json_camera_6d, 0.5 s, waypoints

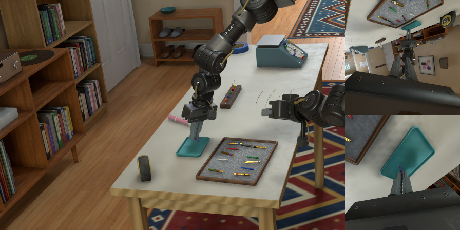R 74 69 1955, -17 85 50, -82 16 -54, 4. L 276 -6 1651, -46 5 89, -89 -9 -45, 14. Camera 878, -12 -91 -40
{"right": {"position": [0.074, 0.069, 1.955], "rotation": [0.543, 0.506, -0.670, -0.823, 0.163, -0.545], "gripper": 0.004}, "left": {"position": [0.276, -0.006, 1.651], "rotation": [-0.061, 0.995, -0.084, -0.886, -0.093, -0.455], "gripper": 0.014}}

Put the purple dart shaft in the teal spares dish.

{"right": {"position": [0.076, 0.079, 1.958], "rotation": [0.543, 0.506, -0.670, -0.822, 0.159, -0.546], "gripper": 0.000}, "left": {"position": [0.276, -0.007, 1.651], "rotation": [-0.677, 0.626, -0.387, -0.574, -0.778, -0.255], "gripper": 0.014}}
